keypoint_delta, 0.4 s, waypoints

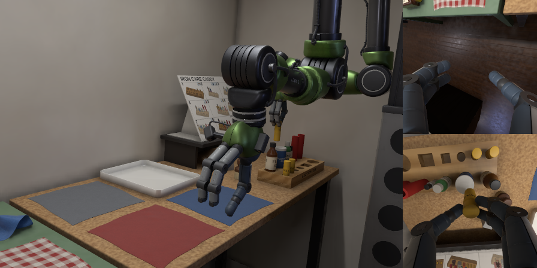R 320 200 1398, 0 100 -1, -60 -1 -80, 16, tips 0 -17 145, 12 16 146, -12 15 147. L 47 224 571, -32 86 -40, 54 52 67, 60, tips 0 39 145, 12 -38 146, -12 -38 146. Base. Camera 1226, 1 19 98, 100 -6 0

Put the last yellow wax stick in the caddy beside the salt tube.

R565511470491501487509501511t500510496i500492497m500491497 L500500500503502503498498497t500500500i500500500m500500500
